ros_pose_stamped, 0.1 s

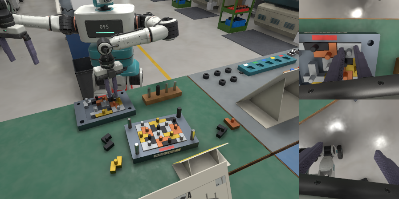R 360 -371 218, 0 0 -100, -26 -97 1, 128. L 435 51 52, 0 0 -100, -51 86 0, 23. Base. Camera 1211 239 638, -78 0 -63, 2 100 -2
right_pose: {position: {x: 0.3600, y: -0.3705, z: 0.2183}, orientation: {x: 0.992, y: -0.129, z: -0.002, w: 0.003}}
right_gripper: {position: 0.1280}
left_pose: {position: {x: 0.4353, y: 0.0509, z: 0.0521}, orientation: {x: -0.262, y: 0.965, z: -0.001, w: 0.000}}
left_gripper: {position: 0.0228}
base: {forward: 0.0000, left: 0.0000, turn_left: 0.000}

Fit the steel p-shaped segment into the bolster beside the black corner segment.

right_pose: {position: {x: 0.3600, y: -0.3705, z: 0.2185}, orientation: {x: 0.992, y: -0.129, z: -0.002, w: 0.002}}
left_pose: {position: {x: 0.4353, y: 0.0509, z: 0.0531}, orientation: {x: -0.262, y: 0.965, z: -0.001, w: 0.001}}
left_gripper: {position: 0.0278}
base: {forward: 0.0001, left: 0.0000, turn_left: 0.000}
